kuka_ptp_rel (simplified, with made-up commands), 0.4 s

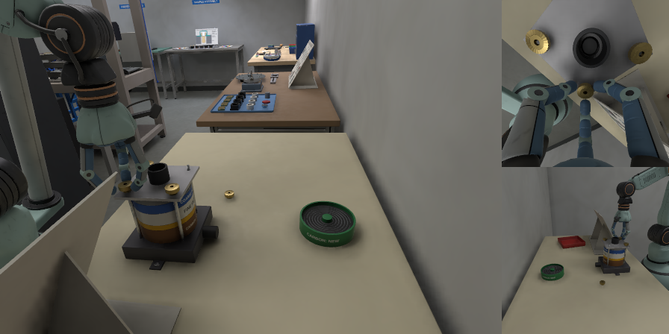R joints -3 -24 128 -1 65 78, 241 13 171, -1 0 -100, 26 -97 0, 30, tips 0 -23 147, 20 11 147, -20 11 147. Torso joints 168. Base. Camera 500 -430 431, -4 88 -47, 100 2 -5

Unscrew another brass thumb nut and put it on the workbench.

PTP_REL {A1 0.19, A2 0.12, A3 0.12, A4 0.21, A5 -0.25, A6 43.70}
GRIP(20.8)
SET_thumb({thumb_x 0.0, thumb_y 4.5, thumb_z 0.4})
SET_index({index_x -5.3, index_y -3.1, index_z -0.1})
SET_middle({middle_x 4.1, middle_y -2.0, middle_z -0.1})
